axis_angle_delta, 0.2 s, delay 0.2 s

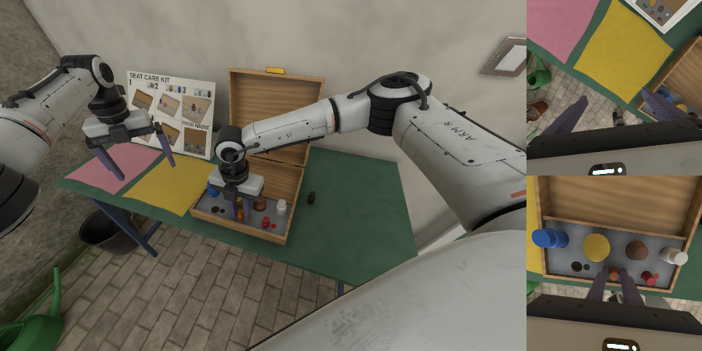R 457 -100 43, 0 0 -100, -68 -73 0, 30. L 648 115 149, 0 0 -100, 0 -100 0, 128. Base. Head -24 46. Camera 143 -33 536, 63 -28 -72, -41 -91 0

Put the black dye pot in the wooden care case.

right position: 0.0 -0.1 0.4; gripper: 3.8
left position: -0.4 0.0 0.0
base: 0.0 0.0 0.0
